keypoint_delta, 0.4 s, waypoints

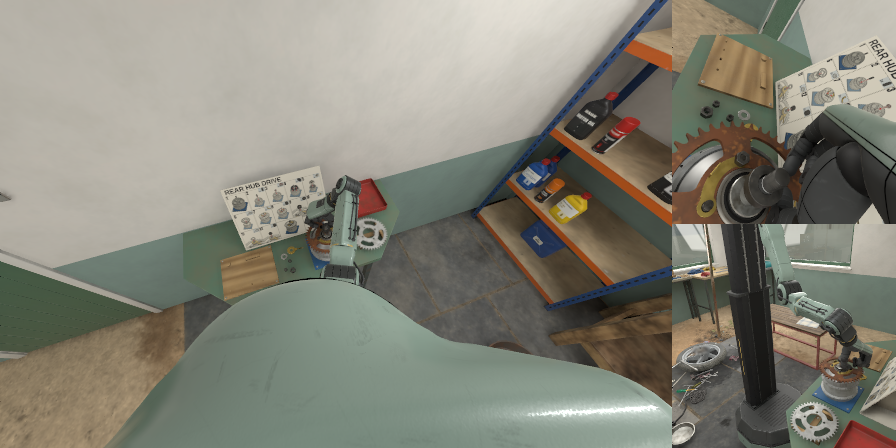R -63 850 526, 8 100 -1, -99 8 12, 4, tips 22 39 129, 24 74 131, 8 52 89, -13 49 80. Base. Head -14 58. Camera 993, 0 84 54, 100 0 0

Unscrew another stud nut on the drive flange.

R501500500495500501504499500t500505500i501494500m500500500r500500500
